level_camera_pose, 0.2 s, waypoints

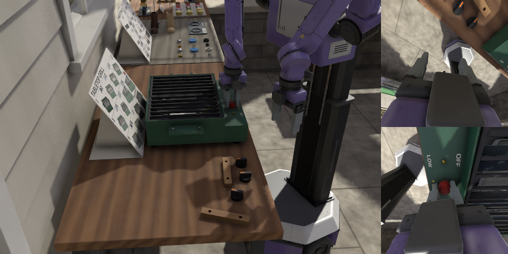R 145 704 1282, 0 100 -1, -98 0 -21, 29. L 280 617 992, 0 100 0, -48 0 88, 77. Base. Camera 814, -1 53 84, 100 2 0
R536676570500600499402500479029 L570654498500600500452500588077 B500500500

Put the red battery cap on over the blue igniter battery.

R536676570501600499411501545001
